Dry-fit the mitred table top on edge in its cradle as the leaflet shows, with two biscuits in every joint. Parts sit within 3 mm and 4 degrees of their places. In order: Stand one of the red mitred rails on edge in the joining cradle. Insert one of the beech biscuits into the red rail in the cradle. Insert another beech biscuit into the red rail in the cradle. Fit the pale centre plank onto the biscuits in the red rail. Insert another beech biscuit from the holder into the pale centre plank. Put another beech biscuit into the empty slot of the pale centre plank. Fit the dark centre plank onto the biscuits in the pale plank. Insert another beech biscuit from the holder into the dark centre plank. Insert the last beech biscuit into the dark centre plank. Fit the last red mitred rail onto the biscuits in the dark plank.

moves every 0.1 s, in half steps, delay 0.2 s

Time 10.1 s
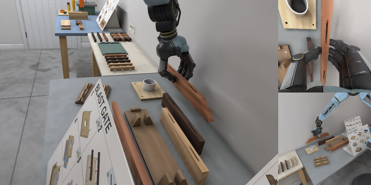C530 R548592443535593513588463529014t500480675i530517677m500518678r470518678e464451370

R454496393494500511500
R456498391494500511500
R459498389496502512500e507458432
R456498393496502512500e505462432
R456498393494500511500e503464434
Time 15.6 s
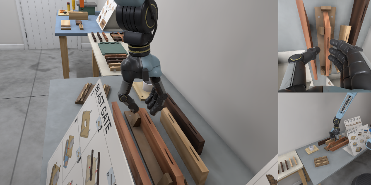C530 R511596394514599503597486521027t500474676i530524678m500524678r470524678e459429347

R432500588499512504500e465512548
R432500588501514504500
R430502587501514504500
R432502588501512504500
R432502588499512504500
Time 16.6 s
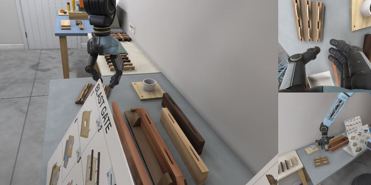C530 R476598438508600500600492499027t500474676i530524678m500524678r470524678e440438373

R486554516502502500500
R493550507
R500536500
R500524500
R500510500
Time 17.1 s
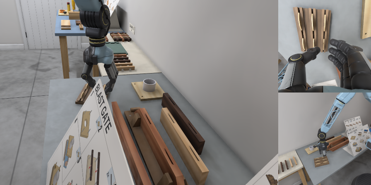C530 R472612444507600500600493496027t500474676i530524678m500524678r470524678e439448383

hold
hold
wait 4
R500508500500502502500t500503500i500497500m500496500r500496500
R500518500t500505500i500496500m500495500r500494500
R500522498i500496500m500495500
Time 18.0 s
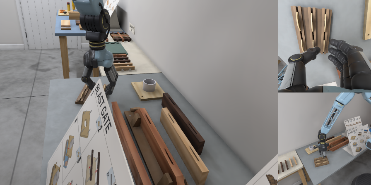C530 R472613444507600500600493496027t500474676i530524678m500524678r470524678e439449384

R500520498t500505500i500496500m500496500r500496500
R500516500t500502499i500499500m500499499r500498499
R500514500t500509497i500495499m500495498r500494498
Rt500502500i500498500m500499500r500499500
Rt500504499m500498500r500498500
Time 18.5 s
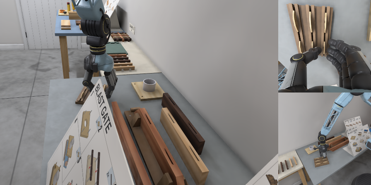C530 R472618444506600500600494495016t500479676i530519678m500518678r470518678e441452386

Rt500509497i500496499m500495499r500495499
Rt500499500i500501500m500501500r500501500
Rt500496502i500500501m500502501
Rr500504501
Rt500498502m500500501r500499501
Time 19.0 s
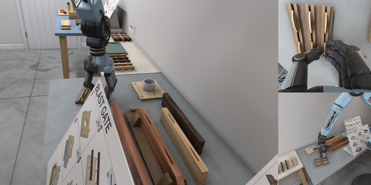C530 R471619444506600500600494495004t500487673i530516677m500514677r470513677e441453386

Rt500503501i500496500m500496501r500496501
Rt500505500i500494500m500495500r500495500
Rt500505500m500494500r500494500
Rt500499500i500494500m500494500r500494500
Rt500498500i500494500m500494500r500494500
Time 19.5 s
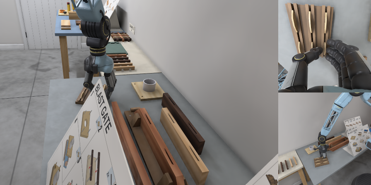C530 R471618444506600500600494495006t500484676i530513678m500513678r470513678e441453386

Rt500503499i500499499m500499499r500499499
Rt500504499
hold
hold
Rr500499499
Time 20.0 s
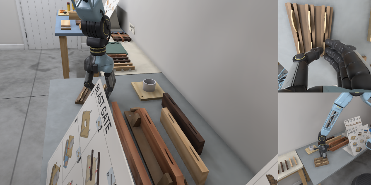C530 R472618444506600500600494495002t500485676i530510678m500510678r470510678e441453386

hold
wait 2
R500498498
R500496498
R500492500
R500484500t500501500m500498499r500499500
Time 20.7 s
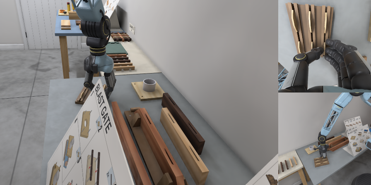C530 R471618444506600500600494495002t500486676i530511678m500511678r470511678e441453386

R500474500
R503462496
R505454493500498500500
R510448485
R518446474500496500500
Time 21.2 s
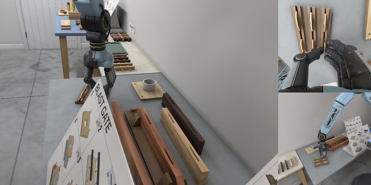C530 R472611443506600500600494495002t500486676i530510678m500511678r470510678e440447383

R530450456500496500500
R541458435500492500500
R553472418500492500500
R559484407500490498500
R562490401498490498500
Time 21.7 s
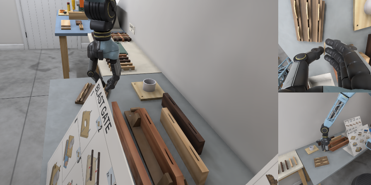C530 R479600433506600501600494500002t500486676i530510678m500511678r470510678e442439373

R564490402498490498500
R564490402498490500500
R564490402500490500500e547480434
R564490402500488498500e546482432
R564490404500490498500
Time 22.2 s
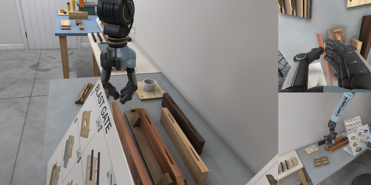C530 R495597408508600501599492509002t500486676i530510678m500511678r470510678e451432359

R562490403498490498500
R562492403498490500500
R562492401500490500500
R566490402500490498500
R564490404500488498500
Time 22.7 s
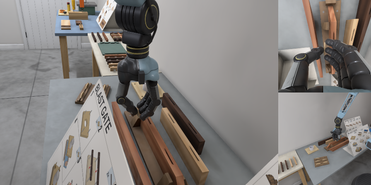C530 R511595384509600502598491518002t500486676i530510678m500511678r470510678e461428342

R561492405500488498500
R559496409500490498500
R551502420500492498500
R536520442
R523538465500498500500
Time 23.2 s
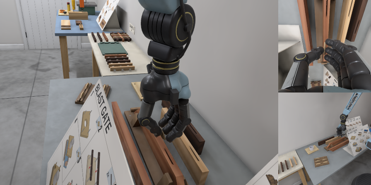C530 R527593360510599503596489528002t500486676i530510678m500511678r470510678e470426323

R510540485498498500500
R503528496
R498512500
R500504500
R500500500502500500500
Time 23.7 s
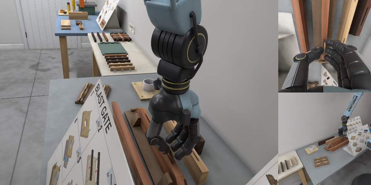C530 R531601353510599503595489530002t500486676i530510678m500511678r470510678e477431320

hold
hold
hold
hold
R500500498498500502500
R502500500497500506500
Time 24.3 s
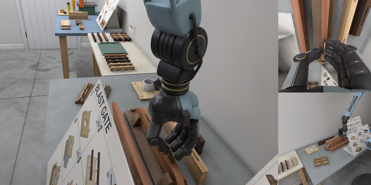C530 R531601353510599504595489530002t500486676i530510678m500511678r470510678e477431320

R504502501496500512500
R506502501496500516500
R504502499496500516500
R504500501496500516500
R502500500496500512500
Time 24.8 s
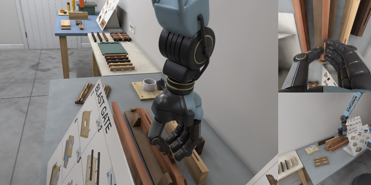C530 R531601353503600501595496530002t500486676i530510678m500511678r470510678e480433318

R502502500499500508500
hold
hold
hold
hold
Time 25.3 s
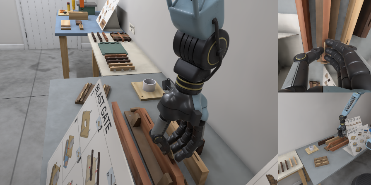C530 R532602353495600499595505530002t500486676i530510678m500511678r470510678e484436316

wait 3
R498502500501500490500
R496504499504500482500
R494504499504500486500
R496504499
R500508498
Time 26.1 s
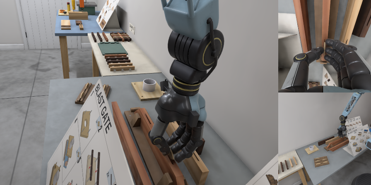C530 R531602353500600500595499530002t500486676i530510678m500511678r470510678e482435318

R500508500
R500506500
R500506500
hold
hold
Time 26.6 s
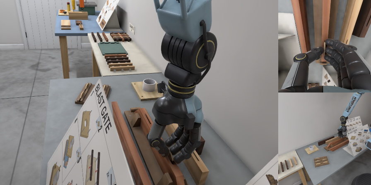C530 R531604353503600501595497530002t500486676i530510678m500511678r470510678e482435319

hold
hold
hold
R500502500
R500506498
hold
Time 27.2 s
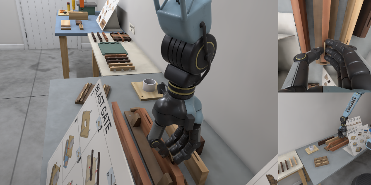C530 R531604353503600501595497530002t500486676i530510678m500511678r470510678e482435319

Rm500499500
hold
hold
R500500500
R500498500t500501500
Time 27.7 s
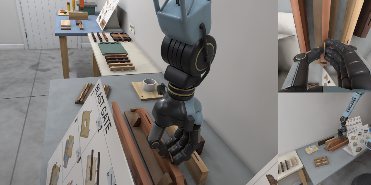C530 R531605353503600501595497530001t500486676i530510678m500511678r470509677e482435319

Rt500499500i500501500m500501500
Rr500501500
Rt500498500i500502500m500501500r500502500
Rt500498500i500502500m500502500r500503500
Rt500495500i500505500m500505500r500506500
Ri500505500r500506500
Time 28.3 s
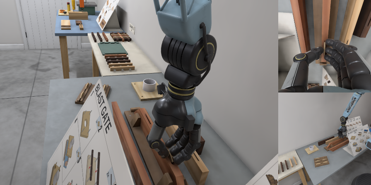C530 R531605353503600501595497530004t500485676i530511678m500512678r470510677e482435319

Rm500504500
hold
hold
hold
R500488500
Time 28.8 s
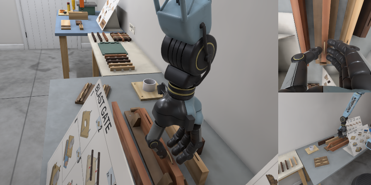C530 R531605353503600501595497530014t500480676i530517678m500517678r470517678e482435319

R498474502
R493456507r500501501
R485450518500502500500
R470460542500506498500
R453478564500508498500
R439494580500508500500e469490550
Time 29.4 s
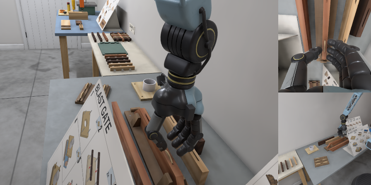C530 R530597355503600501596497529014t500480676i530517678m500517678r470518678e477431318

R434500586500508500500e470496555
R432502588500510500500
R431502590500510500500
R433502590500510500500
R434502588500510500500
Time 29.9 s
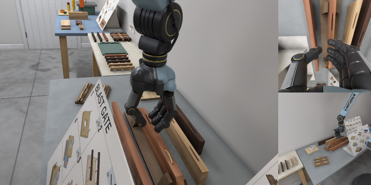C530 R513595376504600501598496521014t500480676i530517678m500517678r470518678e466428334

R434502588500510498500
R432502588500510498500
R432502588500510500500
R432502588500510500500
R434502588500510500500
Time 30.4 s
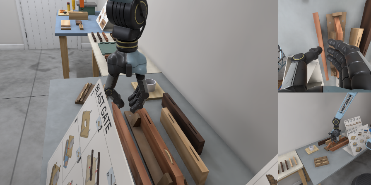C530 R498595397505600501599495513014t500480676i530517678m500517678r470518678e457428347

R432502588500510498500
R434502588500510498500
R431502590502508500500
R434502588502510500500
R434506584500510500500
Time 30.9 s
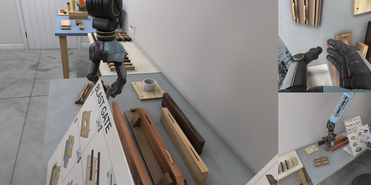C530 R481596419505600500600495504014t500480676i530517678m500517678r470518678e445431362

R439516578500508498500
R448530568500506498500
R465544548502506500500
R478552529502504500500
R488552515
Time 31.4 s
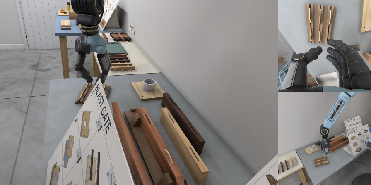C530 R464600442506600499600494496014t500480676i530517678m500517678r470518678e434440378

R493548507e509532525
R495536503e510524517
R500524500e507516511
R500510498e501506504
R500504498e502502500
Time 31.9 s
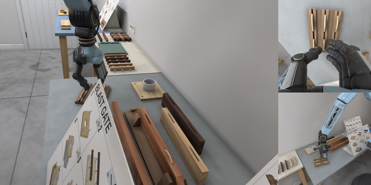C530 R461611445506600500600494494014t500480676i530517678m500517678r470518678e435447384

hold
hold
hold
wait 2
R500506500r500499500
R500514500
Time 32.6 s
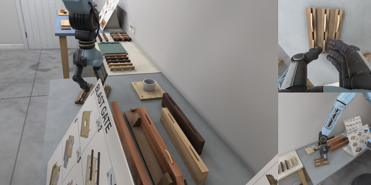C530 R461613445506600500600494494014t500480676i530517678m500517678r470518678e435448384

R500520500
R500522498
R498518498
R498514498
R500506500
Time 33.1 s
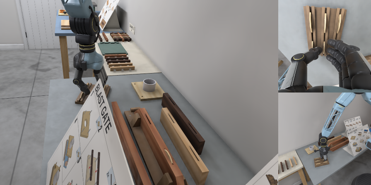C530 R461617445506600500600494494014t500480676i530517678m500517678r470517678e436451387

R500502500
R500500500
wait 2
Rt500504500i500498501m500496500r500496500
Rt500506500i500496501m500495500r500494500
Rm500495500
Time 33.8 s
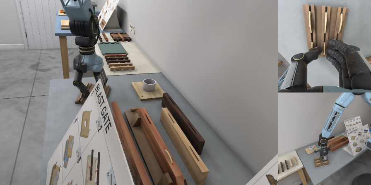C530 R461618445506600500600494494014t500480676i530517678m500517678r470517678e436451387

Rt500506500i500494500m500495500r500494500
Rt500506500i500494500m500495500r500494500
Rt500506500i500494500m500495500
Rt500502499i500498499m500499499r500498499
hold
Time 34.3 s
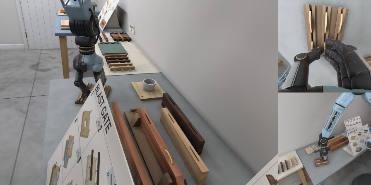C530 R461618445506600500600494494001t500487677i530511679m500511679r470510680e436451387

hold
Rm500498499
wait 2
R500500500
R500498500
R500496500
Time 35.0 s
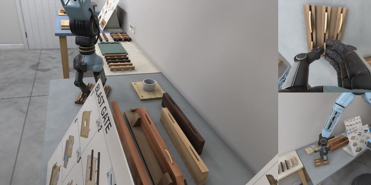C530 R461618445506600500600494494002t500487676i530511679m500512678r470510679e436451387

R500492500
R500484498
R500476498m500497499r500499499
R502466498
R505458497
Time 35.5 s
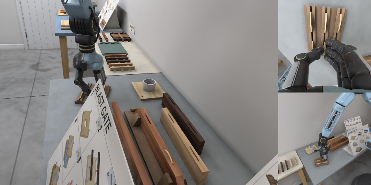C530 R461616445506600500600494494002t500487676i530510678m500512678r470509678e436450386

R512450489500498500500
R519448482
R534450470500494498500
R548456456498492498500
R562466444498488498500
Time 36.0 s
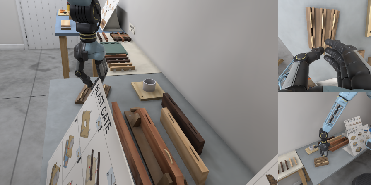C530 R464605442506600501600494496001t500487676i530510678m500512678r470508677e435443380

R574478433500488500500
R580486428500486500500
R583486426500486498500
R581486426500486498500
R581488426500486498500
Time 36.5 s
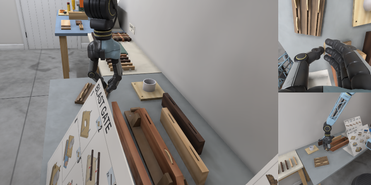C530 R482598427507600501599492507001t500487676i530510678m500512678r470508677e444435368

R583488426498484498500
R580488428498484498500
R579488426500486498500
R579490426500486498500
R574494433500488498500e546498444
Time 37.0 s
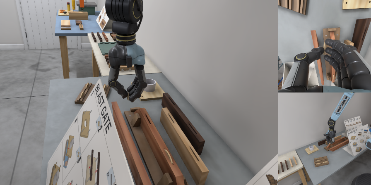C530 R504594406509600502597490521001t500487676i530510678m500512678r470508677e457431352

R562504446500490498500e544504456
R544522462500492498500e537514479
R525538477e530522500
R509538491e521522511
R505526497500500500500e511514512
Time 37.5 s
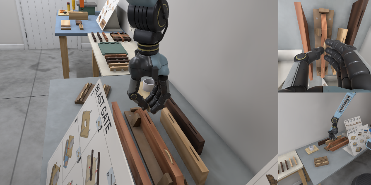C530 R518596394510599504595489529001t500487676i530510678m500512678r470508677e466432343

hold
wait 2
R498500500
hold
R500500500
hold
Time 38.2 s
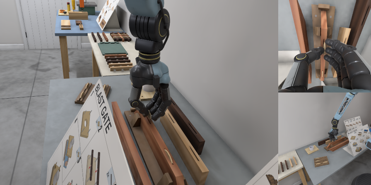C530 R518601394510599504595489529001t500487676i530510678m500512678r470508677e469435344

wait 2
R498506500501500492500
R496510501504500486500
R494510503504500488500
R498506500
R502506498
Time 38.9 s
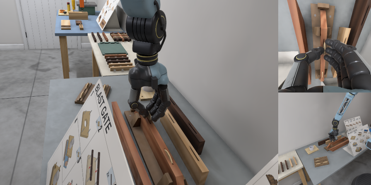C530 R518602394515599505594485529001t500487676i530510678m500512678r470508677e467435348

R500506500
R498506502
R500506500
hold
hold
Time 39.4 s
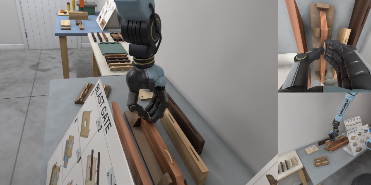C530 R518604394517598505594482529001t500487676i530510678m500512678r470508677e465435350

hold
hold
hold
R500502500
R500504500
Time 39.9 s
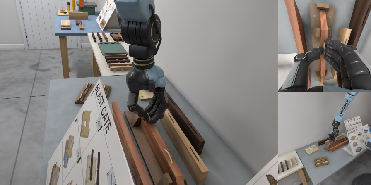C530 R518604394517598505594482529001t500487676i530510678m500512678r470508677e466436350

hold
hold
hold
Rm500498499
R500498498t500501500m500499500
Rt500499500i500501500m500501500
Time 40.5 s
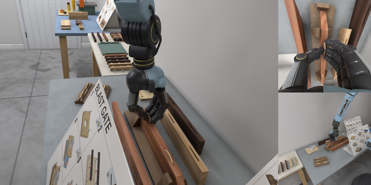C530 R518605394517598505594482529001t500488676i530510678m500512678r470508677e466436350

Rr500501500
Rt500498500i500502500m500501500r500502500
Ri500502500m500501500
Rt500496500i500504500m500504500r500505500
Rt500494500i500506500m500505500r500507500
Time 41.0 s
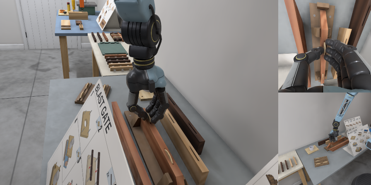C530 R518605394517598505594482529004t500486676i530511678m500513678r470509677e466436350

Rt500495500m500504500
Rr500504501
Rr500502501
Ri500501500
R500498500t500499500i500502500m500501500r500502500
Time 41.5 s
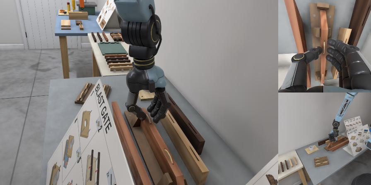C530 R518604394517598505594482529014t500481676i530517678m500518678r470517678e466436350

R500488500t500495500i500505500m500504500r500505500
R500472500t500494500i500505500m500505500r500506500
R511456495i500504500
R525448491500502498500
R557460482503502494500t500499500
R582478475503502492500
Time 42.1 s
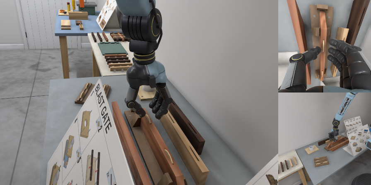C530 R519600394517598505594482529023t500476676i530522678m500522678r470522678e464433347

R595498469503502492500
R589510470503504492500
R562530478
R538542489501502496500
R515542494
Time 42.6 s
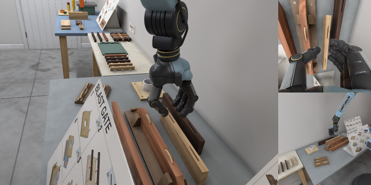C530 R538595388522597507594477526025t500475676i530523678m500523679r470523678e470434341

R504528499
R498512500
hold
hold
hold
